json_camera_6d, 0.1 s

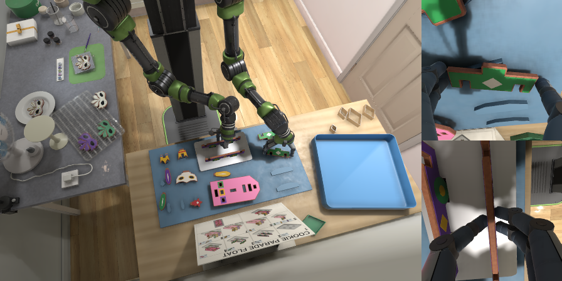R 53 5 1203, -18 39 90, -25 -91 34, 6, tips 0 -12 146, 12 11 146, -12 11 147. L 338 60 1212, -3 63 78, 99 13 -7, 121, tips 0 70 145, 12 -69 147, -12 -68 147. Base. Camera 1172, -1 -39 -92
{"right": {"position": [0.053, 0.005, 1.203], "rotation": [-0.950, 0.166, -0.263, -0.253, -0.905, 0.341], "gripper": 0.006, "thumb": [0.000, -0.012, 0.146], "index": [0.012, 0.011, 0.146], "middle": [-0.012, 0.011, 0.147]}, "left": {"position": [0.338, 0.060, 1.212], "rotation": [0.146, -0.767, 0.625, 0.989, 0.131, -0.071], "gripper": 0.121, "thumb": [0.000, 0.070, 0.145], "index": [0.012, -0.069, 0.147], "middle": [-0.012, -0.068, 0.147]}, "base": [0.000, 0.000, 0.000]}

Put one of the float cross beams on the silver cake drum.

{"right": {"position": [0.053, 0.006, 1.205], "rotation": [-0.950, 0.166, -0.263, -0.253, -0.906, 0.341], "gripper": 0.000, "thumb": [0.000, -0.007, 0.144], "index": [0.012, 0.008, 0.145], "middle": [-0.012, 0.006, 0.145]}, "left": {"position": [0.338, 0.060, 1.212], "rotation": [0.146, -0.767, 0.624, 0.989, 0.131, -0.071], "gripper": 0.121, "thumb": [0.000, 0.069, 0.145], "index": [0.012, -0.069, 0.147], "middle": [-0.012, -0.068, 0.147]}, "base": [0.000, 0.000, 0.000]}
